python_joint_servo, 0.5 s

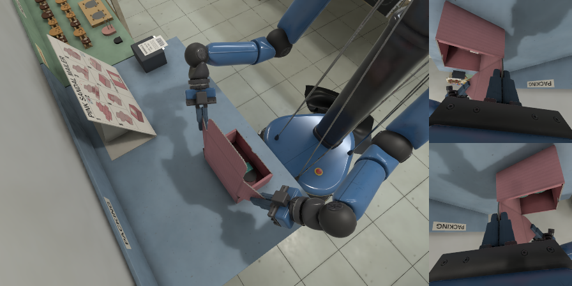R joints 9 25 85 46 -89 -69, 652 -140 949, 36 67 -64, -91 40 -10, 6. L joints 10 24 87 46 -89 -69, 649 151 949, 38 -66 -64, 90 42 10, 6. Torso joints 667. Base. Camera 821 230 1657, -21 -38 -90, -84 54 -3
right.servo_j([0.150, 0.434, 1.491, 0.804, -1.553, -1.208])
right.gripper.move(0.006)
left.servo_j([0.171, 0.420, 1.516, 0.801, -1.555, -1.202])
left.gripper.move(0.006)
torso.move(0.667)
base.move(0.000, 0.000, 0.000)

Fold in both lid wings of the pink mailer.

right.servo_j([-0.062, 0.111, 1.892, 0.347, -1.123, -0.474])
right.gripper.move(0.000)
left.servo_j([-0.040, 0.103, 1.902, 0.354, -1.123, -0.483])
left.gripper.move(0.000)
